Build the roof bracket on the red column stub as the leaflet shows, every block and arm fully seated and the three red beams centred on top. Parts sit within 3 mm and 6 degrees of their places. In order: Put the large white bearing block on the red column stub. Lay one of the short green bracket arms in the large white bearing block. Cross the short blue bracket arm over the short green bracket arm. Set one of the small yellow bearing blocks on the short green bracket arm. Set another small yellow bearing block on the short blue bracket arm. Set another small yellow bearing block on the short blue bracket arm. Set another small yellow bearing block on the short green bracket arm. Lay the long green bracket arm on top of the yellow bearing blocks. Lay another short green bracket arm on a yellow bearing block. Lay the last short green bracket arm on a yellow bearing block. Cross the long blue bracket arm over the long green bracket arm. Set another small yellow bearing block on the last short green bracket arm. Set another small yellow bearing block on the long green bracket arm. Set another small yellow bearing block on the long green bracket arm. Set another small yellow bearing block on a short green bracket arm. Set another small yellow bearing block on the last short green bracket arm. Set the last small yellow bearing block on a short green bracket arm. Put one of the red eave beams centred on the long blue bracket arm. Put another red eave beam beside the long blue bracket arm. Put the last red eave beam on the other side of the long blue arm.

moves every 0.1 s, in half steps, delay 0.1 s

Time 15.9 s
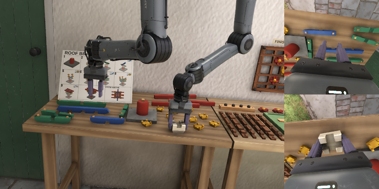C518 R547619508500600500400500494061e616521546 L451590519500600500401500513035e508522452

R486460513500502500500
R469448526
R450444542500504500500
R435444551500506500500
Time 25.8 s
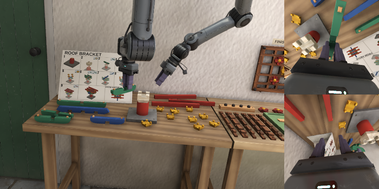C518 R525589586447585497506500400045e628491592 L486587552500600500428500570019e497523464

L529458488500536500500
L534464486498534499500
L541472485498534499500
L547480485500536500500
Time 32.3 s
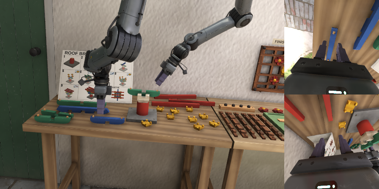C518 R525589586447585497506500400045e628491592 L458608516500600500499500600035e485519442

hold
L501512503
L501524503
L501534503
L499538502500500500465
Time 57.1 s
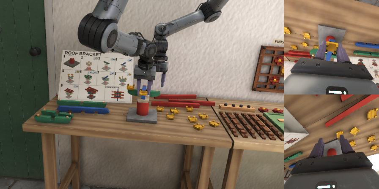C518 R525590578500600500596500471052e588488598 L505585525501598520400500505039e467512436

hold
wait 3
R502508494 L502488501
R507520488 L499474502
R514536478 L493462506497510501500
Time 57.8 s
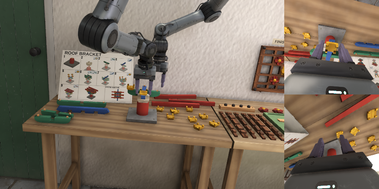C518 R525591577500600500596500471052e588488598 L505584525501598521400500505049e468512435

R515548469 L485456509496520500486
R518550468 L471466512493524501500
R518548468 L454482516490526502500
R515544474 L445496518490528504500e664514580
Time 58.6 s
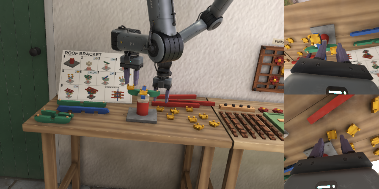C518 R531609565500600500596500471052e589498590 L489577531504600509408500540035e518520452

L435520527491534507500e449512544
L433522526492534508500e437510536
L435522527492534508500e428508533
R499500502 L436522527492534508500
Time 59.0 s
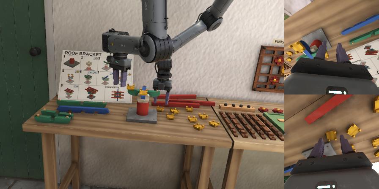C518 R531611565500600500596500471052e589498589 L475581537501600501422500563035e508523463

L438524528492534508500
L439526531494534508500
L441526532494532508500
L443528532494532508500
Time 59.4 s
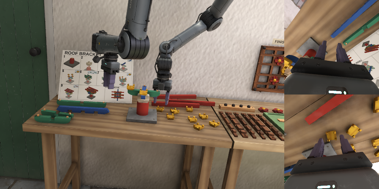C518 R531611565500600500596500471052e589498589 L461587544494600496442500581035e488523469

L445532538496534509500
L447534538498534510500
L451534540498534510500
L454536542499534508500
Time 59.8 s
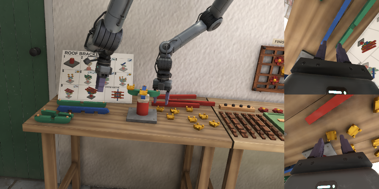C518 R531611565500600500596500471052e589498589 L448594552485599495465500594035e466516476

L455536544499532508500
L457534540498532510500
L465530537501528509500
L473526528501520507500
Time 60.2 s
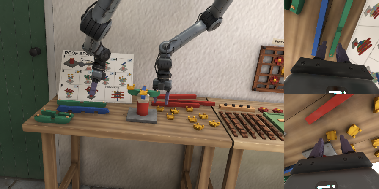C518 R531611565500600500596500471052e589498589 L438602561477597497490501599035e456508487

L485520515501510503500
L493512506
L497506501
hold
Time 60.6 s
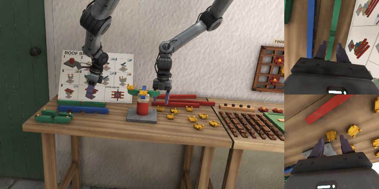C518 R531611565500600500596500471052e589498589 L433607565474597500499500600035e455506492

hold
hold
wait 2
L501500498
L503500499
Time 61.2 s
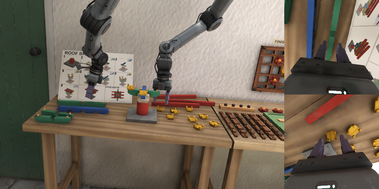C518 R531611565500600500596500471052e589498589 L433607565474597500499500600035e455506493

hold
hold
hold
R500514500
R500526500
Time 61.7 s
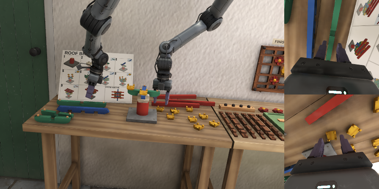C518 R531611565500600500596500471052e589498589 L434607565474597500499500600035e455506492

R501536498
R498540499502500501460
R500532500502500501460
R500520500500500500460
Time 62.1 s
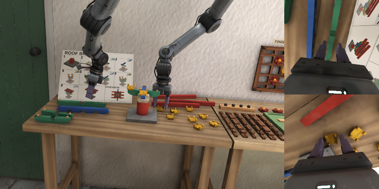C518 R531619565500600500596500471052e586501585 L434607565474597500499500600035e455506492

hold
R500502500500500500460
R500500500500500500464
hold
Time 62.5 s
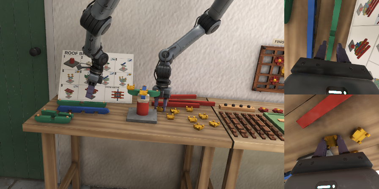C518 R531621565500600500596500471035e585502584 L434607565474597500499500600035e455506492

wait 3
R500490500
R500474500500498500500
R500452500500496500500
R496432498500492500500e511470535
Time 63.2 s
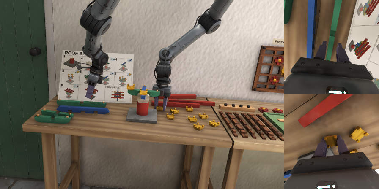C518 R531619565500600500596500472035e586501585 L434607565474597500499500600035e455506492

R490418498500490500500e504464536
R482412497498488499500
R474416494498488499500
R467422491500490500500
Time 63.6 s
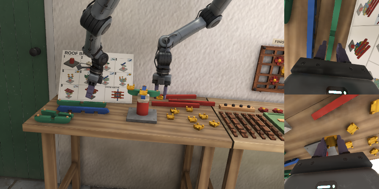C518 R529601565500600500598500479035e588494593 L434607565474597500499500600035e455506492

R458428487501490498500
R451434484501488498500
R446442484500488500500 L498500499
R446452484500490500500e438470498
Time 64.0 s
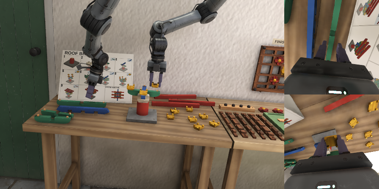C518 R520585562500600500599500488035e581489595 L434607565474597500499500600035e455506492

R450468485500492500500e435464499
R457484488500494500500e449476492
R473508493498496499500
R486524496500496500500
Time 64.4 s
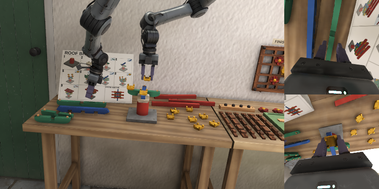C518 R509577559500600500600500494035e568483594 L434607565474597500499500600035e455506492

R496526498
R498518499
hold
R500502500
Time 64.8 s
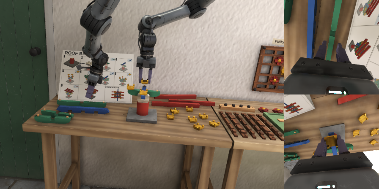C518 R507582559500600500600500496035e566485592 L434607565474597500499500600035e455506492

hold
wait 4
R500502500
R502504501
R502506501
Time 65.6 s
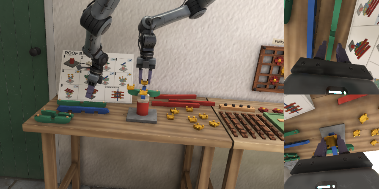C518 R507583559500600500600500496035e567485592 L434607565474597500499500600035e455506492

R501508503
R500508500
R500508500
R500508500
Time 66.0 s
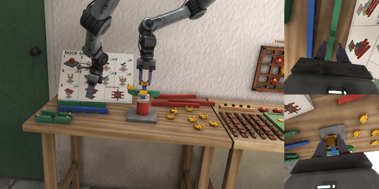C518 R507584559500600500600500496035e567486591 L434607565474597500499500600035e455506492

R500508500
R500506500
hold
hold
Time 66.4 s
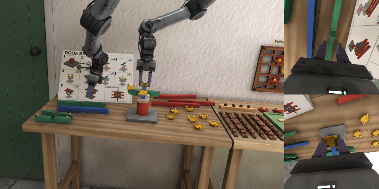C518 R507586559500600500600500496035e567486591 L434607565474597500499500600035e455506492

R500500500500500500517
hold
hold
hold
hold
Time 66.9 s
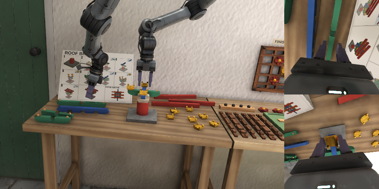C518 R507586559500600500600500496050e567486591 L434607565474597500499500600035e455506492

hold
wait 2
R500486500
R503472499
R514456493
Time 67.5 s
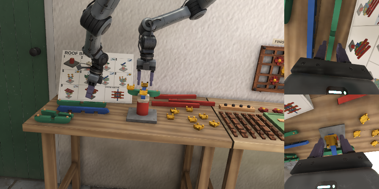C518 R507584559500600500600500496052e567486591 L434607565474597500499500600035e455506492

R530448485500498500500e513476525
R557456474e525480528
R578474463498498499500e538496523
R590500457499496497500
